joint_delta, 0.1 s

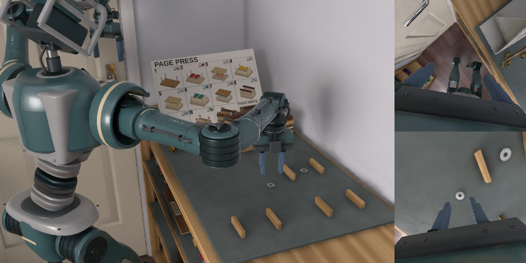R joints 82 102 -83 107 91 -88 -30, 305 -534 67, 0 -1 -100, 57 -82 1, 42. L joints 138 37 -106 100 -51 98 -120, 389 150 310, 0 0 -100, 0 -100 0, 110. Torso joints 369. Base. Camera -705 -947 708, 75 50 -43, 54 -84 -4

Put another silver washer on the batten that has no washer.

R483497480499493536502500
